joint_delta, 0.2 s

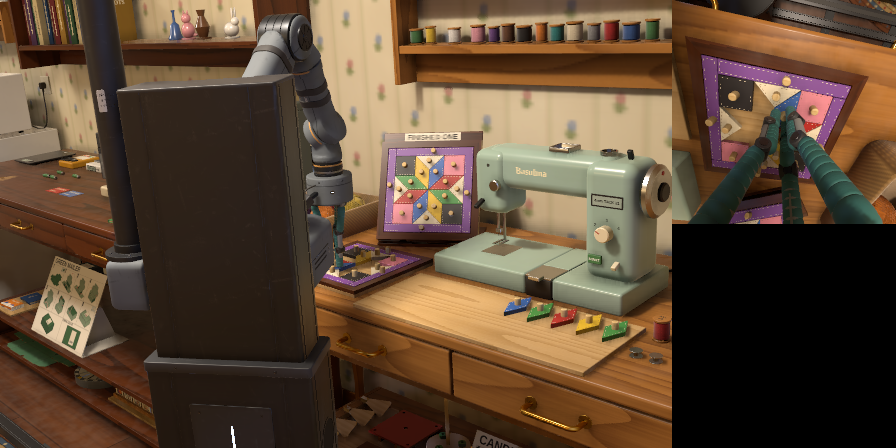R joints -39 53 45 112 -6 26 -42, 523 13 794, 0 0 -100, -35 94 0, 10. Torso joints 736. Base. Camera -1140 -462 1376, 93 26 -28, 25 -97 -8

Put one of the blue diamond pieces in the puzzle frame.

R500500503499501498500511 B500500500
